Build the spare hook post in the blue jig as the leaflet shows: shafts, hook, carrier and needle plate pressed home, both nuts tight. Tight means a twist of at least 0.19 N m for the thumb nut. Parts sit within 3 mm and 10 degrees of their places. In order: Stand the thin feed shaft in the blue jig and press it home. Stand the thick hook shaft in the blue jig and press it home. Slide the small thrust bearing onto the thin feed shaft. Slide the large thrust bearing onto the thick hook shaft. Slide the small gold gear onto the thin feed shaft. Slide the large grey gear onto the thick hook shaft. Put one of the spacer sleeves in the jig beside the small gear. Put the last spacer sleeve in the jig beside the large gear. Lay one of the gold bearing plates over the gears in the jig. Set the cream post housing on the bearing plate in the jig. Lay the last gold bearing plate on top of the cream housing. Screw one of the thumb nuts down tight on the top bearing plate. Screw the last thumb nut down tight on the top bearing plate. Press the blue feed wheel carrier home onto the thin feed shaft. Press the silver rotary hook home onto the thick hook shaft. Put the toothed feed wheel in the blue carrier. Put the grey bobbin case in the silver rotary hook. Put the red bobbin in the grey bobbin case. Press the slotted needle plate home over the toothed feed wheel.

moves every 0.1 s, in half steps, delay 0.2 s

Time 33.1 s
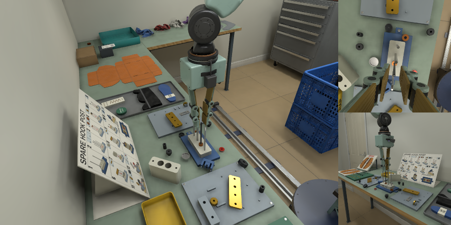C538 R519618396499600500593501536032e605451389

R492504599
R493544583
R494580554
R497604523
R500606508
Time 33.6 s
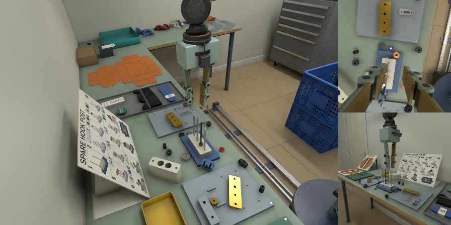C538 R517619416500600498593500536038e601456401

R500592500
R500578500
R501554499
R501532499
R500512500
